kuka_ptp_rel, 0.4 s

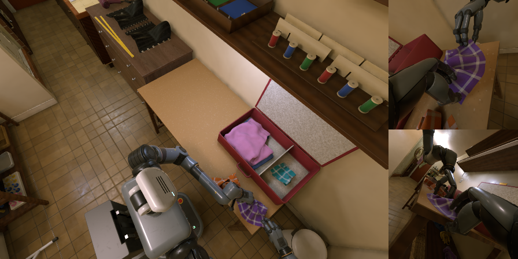R joints 26 57 -62 46 -10 85 47, 495 -319 15, 12 66 -74, 12 73 67, 36, tips 17 21 124, 26 73 125, 6 73 125, -13 40 67. L joints 34 12 -68 94 10 -66 46, 469 -154 16, -1 -1 -100, -81 59 0, 34, tips 17 -21 124, 26 -72 125, 6 -72 124, -13 -40 67. Torso joints 659. Base. Camera 132 -132 1218, 24 40 -88, 86 -51 0

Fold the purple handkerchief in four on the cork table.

R: GRIP(22.1)
R: SET_thumb({thumb_x 0.1, thumb_y 4.6, thumb_z 0.0})
R: SET_index({index_x -0.6, index_y -7.5, index_z 0.1})
R: SET_middle({middle_x 0.0, middle_y -6.2, middle_z 0.0})
L: GRIP(35.0)
L: SET_thumb({thumb_x -0.5, thumb_y -0.9, thumb_z -1.1})
L: SET_middle({middle_x 0.0, middle_y -0.1, middle_z 0.9})
